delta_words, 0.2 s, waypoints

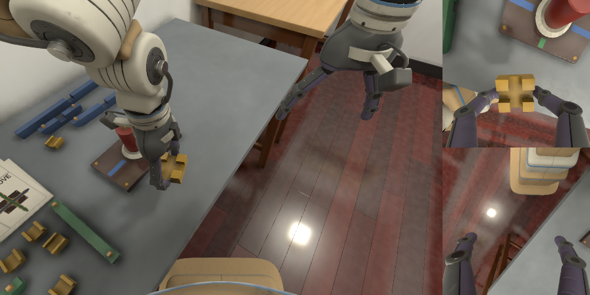R 178 265 260, 0 100 0, -100 0 0, 126, tips 0 -74 146, 0 74 147. L -103 375 218, 0 100 1, 15 -1 99, 50, tips 0 33 146, 0 -34 147. Base. Head 0 54. Camera 467, 0 82 58, 100 0 0

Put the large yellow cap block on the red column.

R right 0 tipaway 0 L left 16 up 32 away 14 ccw 14 close 15t500483496i500525494 B500500500
